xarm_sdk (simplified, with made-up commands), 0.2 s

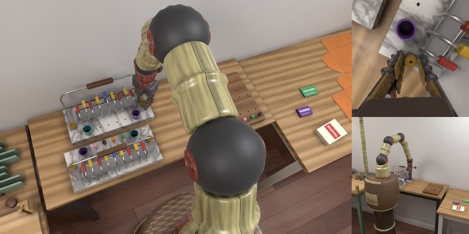R 634 10 29, 5 2 -100, 78 62 5, 27. Base. Camera 85 142 1005, 40 -22 -89, -30 -95 10
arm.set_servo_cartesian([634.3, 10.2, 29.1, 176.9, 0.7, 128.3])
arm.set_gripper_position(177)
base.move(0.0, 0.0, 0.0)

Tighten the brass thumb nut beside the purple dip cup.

arm.set_servo_cartesian([634.7, 10.7, 29.2, 177.1, 1.2, 134.8])
arm.set_gripper_position(118)
base.move(0.2, 0.0, 0.0)
